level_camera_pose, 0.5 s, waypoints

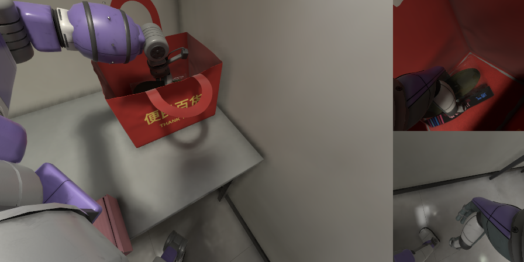R 221 818 -293, -56 80 22, 74 61 -30, 45, tips 15 17 124, 21 77 125, 4 77 125, -13 77 122. L -109 416 467, 8 94 -34, 23 -35 -91, 8, tips 15 -25 125, 21 -48 125, 4 -47 126, -13 -48 122. Base. Head 32 54. Camera 1255, 0 81 58, 100 0 0
R555705177444580522574561470045t500500500i500500500m500500500r500500500 L473604367508594466523465409008t500500500i500500500m500500500r500500500 B500500500 E500500

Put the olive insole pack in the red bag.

L473610367508594467523466409000t499497499i500502500m500500499
